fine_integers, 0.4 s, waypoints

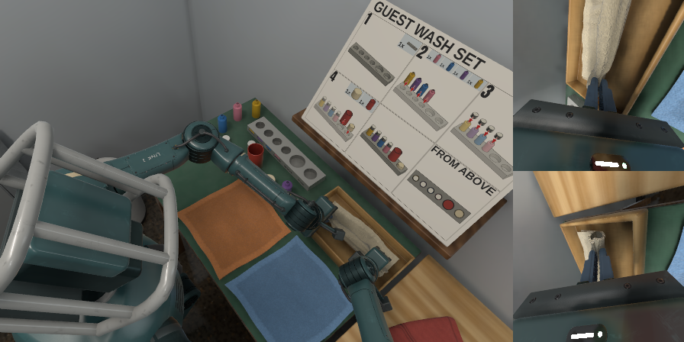R 593 -235 54, 64 0 -77, -77 0 -64, 6. L 593 -55 55, 65 0 -76, -76 1 -65, 5. Base. Camera 112 -287 939, 38 44 -81, 79 -61 4
59274,-23536,5412,-18151,18176,-6561,610,59259,-5538,5464,-18080,18173,-6617,474,0,0,0

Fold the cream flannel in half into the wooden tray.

58713,-23606,4812,-18438,18481,-6133,475,58820,-5450,4864,-18417,18490,-6238,0,30,-43,-7
